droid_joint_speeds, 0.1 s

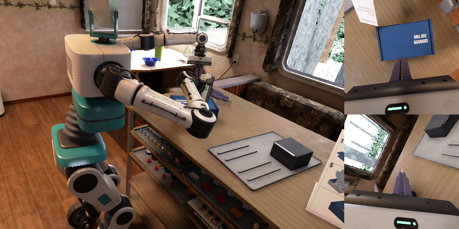R joints 70 44 -75 122 14 -83 144, 606 -174 175, 91 -6 -40, -39 -38 -84, 0. L joints 97 6 -87 31 104 -96 -83, 614 85 141, -9 -23 -97, -94 35 0, 4. Torso joints 331. Base. Camera -179 -1020 628, 45 77 -45, 88 -46 11

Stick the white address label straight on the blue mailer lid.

[0.01, -0.28, -0.19, 0.08, -0.16, 0.22, 0.00, 1.00, 0.01, 0.00, 0.00, 0.00, 0.00, -0.01, 0.00, 0.95, -0.004, 0.000, 0.000, 0.00]
